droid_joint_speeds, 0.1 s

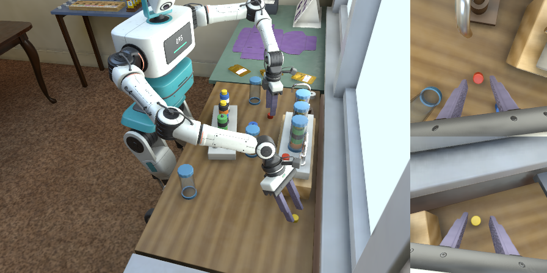R joints 76 30 -91 49 -115 53 -136, 725 -325 47, 48 -12 -87, -25 -97 0, 50. L joints 92 37 -112 94 -90 69 -88, 479 191 49, 0 0 -100, 58 -81 0, 52. Torso joints 350. Base. Camera 795 -985 946, -38 65 -66, 89 45 -7

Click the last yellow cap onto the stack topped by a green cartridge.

[0.00, 0.00, 0.00, 0.00, 0.00, 0.00, 0.00, 0.61, 0.00, 0.00, 0.00, 0.00, 0.00, 0.00, 0.00, 0.59, 0.000, 0.000, 0.000, 0.00]
